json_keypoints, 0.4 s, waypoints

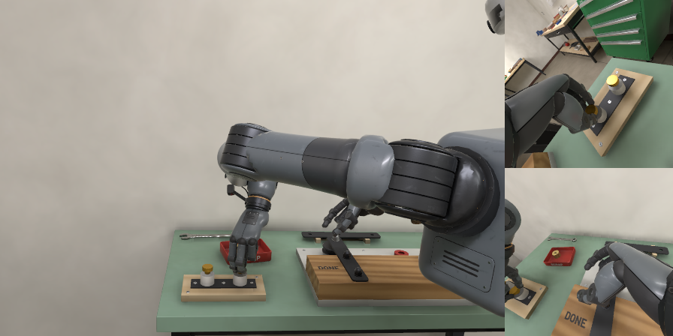R 506 -41 142, 18 66 -73, 91 -40 -13, 27, tips 17 17 123, 26 76 125, 6 44 75, -13 40 67. L 557 202 71, 1 -1 -100, 64 -77 2, 16, tips 17 -32 123, 25 -66 124, 6 -62 124, -14 -43 56. Base. Camera -294 729 571, 82 -52 -25, -53 -85 5
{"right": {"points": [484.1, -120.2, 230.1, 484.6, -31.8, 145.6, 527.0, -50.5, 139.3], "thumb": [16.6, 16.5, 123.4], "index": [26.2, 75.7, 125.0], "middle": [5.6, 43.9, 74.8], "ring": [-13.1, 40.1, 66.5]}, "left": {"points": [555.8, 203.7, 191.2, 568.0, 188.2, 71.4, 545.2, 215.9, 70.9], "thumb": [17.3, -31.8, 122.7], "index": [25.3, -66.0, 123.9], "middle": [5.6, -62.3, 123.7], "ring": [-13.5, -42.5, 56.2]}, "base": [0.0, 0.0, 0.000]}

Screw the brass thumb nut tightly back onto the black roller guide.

{"right": {"points": [484.2, -119.4, 230.3, 484.6, -31.1, 145.8, 527.2, -49.8, 139.5], "thumb": [16.7, 16.7, 123.4], "index": [25.7, 75.5, 125.0], "middle": [5.6, 44.1, 74.4], "ring": [-13.2, 40.2, 66.4]}, "left": {"points": [555.4, 204.1, 190.0, 556.0, 192.7, 70.1, 557.5, 213.4, 70.0], "thumb": [19.0, -49.0, 116.6], "index": [24.8, -58.0, 121.5], "middle": [5.6, -54.4, 120.3], "ring": [-13.3, -41.8, 56.8]}, "base": [0.1, 0.0, 0.000]}
